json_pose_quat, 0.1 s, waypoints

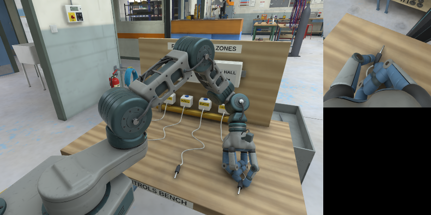R 356 -381 10, -63 -16 -76, 29 86 -42, 4, tips 0 -21 160, -23 0 96, 0 3 149, 16 0 127. Base. Camera -157 -320 516, 83 34 -45, 37 -93 -3
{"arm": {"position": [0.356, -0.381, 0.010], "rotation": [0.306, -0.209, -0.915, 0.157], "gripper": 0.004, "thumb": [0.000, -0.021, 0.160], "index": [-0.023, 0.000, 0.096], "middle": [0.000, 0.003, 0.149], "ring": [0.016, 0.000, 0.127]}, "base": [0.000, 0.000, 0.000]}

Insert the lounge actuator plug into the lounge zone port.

{"arm": {"position": [0.360, -0.381, 0.018], "rotation": [0.305, -0.210, -0.916, 0.156], "gripper": 0.000, "thumb": [0.000, 0.000, 0.150], "index": [-0.024, 0.000, 0.098], "middle": [0.000, -0.008, 0.141], "ring": [0.018, 0.000, 0.125]}}
